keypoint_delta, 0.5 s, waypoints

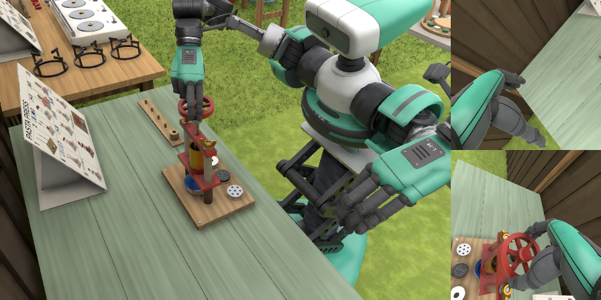R -58 500 729, 0 100 1, 3 1 -100, 83, tips 16 0 125, 23 98 126, 5 98 125, -10 43 56, -22 42 51. L 239 407 334, 0 100 0, 97 0 23, 96, tips 15 12 123, 21 -106 124, 4 -106 125, -13 -107 122, -28 -104 102. Base. Camera 1592, 2 67 74, 100 -3 0

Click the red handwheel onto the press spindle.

R500503500501501485500500515t505564482i498464499m500467495r500500499l500500500 B500500500
